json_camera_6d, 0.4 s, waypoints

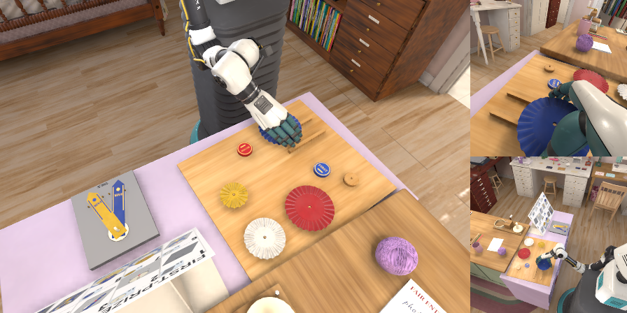R 139 -93 804, 43 32 85, 58 62 -53, 96, tips 15 -19 119, 21 104 124, 4 112 123, -13 113 119, -28 105 102. Base. Camera 693, -2 -55 -84
{"arm": {"position": [0.139, -0.093, 0.804], "rotation": [0.697, -0.713, -0.081, 0.577, 0.625, -0.526], "gripper": 0.096, "thumb": [0.015, -0.019, 0.119], "index": [0.021, 0.104, 0.124], "middle": [0.004, 0.112, 0.123], "ring": [-0.013, 0.113, 0.119], "little": [-0.028, 0.105, 0.102]}, "base": [0.000, 0.000, 0.000]}

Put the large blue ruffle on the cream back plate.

{"arm": {"position": [0.133, -0.092, 0.797], "rotation": [0.708, -0.700, -0.091, 0.560, 0.636, -0.531], "gripper": 0.096, "thumb": [0.013, -0.016, 0.120], "index": [0.021, 0.103, 0.124], "middle": [0.004, 0.108, 0.124], "ring": [-0.012, 0.110, 0.120], "little": [-0.029, 0.105, 0.102]}, "base": [0.000, 0.000, 0.000]}
